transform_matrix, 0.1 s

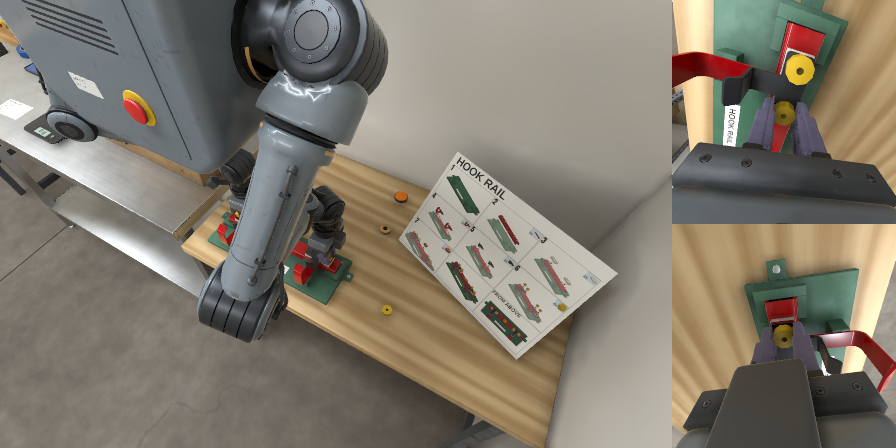R 135 -164 65, 0 0 -100, -100 -5 0, 23. L 136 76 65, 0 0 -100, 100 9 0, 25. Base. Camera -300 -445 917, 51 30 -81, 50 -87 -1
right matrix: 0.049 -0.999 -0.003 0.135 -0.999 -0.049 0.003 -0.164 -0.003 0.003 -1.000 0.065; gripper: 0.023
left matrix: -0.092 0.996 0.000 0.136 0.996 0.092 0.003 0.076 0.003 0.000 -1.000 0.065; gripper: 0.025
base: 0.000 0.000 0.000

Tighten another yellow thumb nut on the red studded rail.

right matrix: -0.073 -0.997 -0.003 0.136 -0.997 0.073 0.003 -0.164 -0.003 0.003 -1.000 0.065; gripper: 0.000
left matrix: -0.084 0.996 0.001 0.136 0.996 0.084 0.003 0.075 0.003 0.001 -1.000 0.065; gripper: 0.000
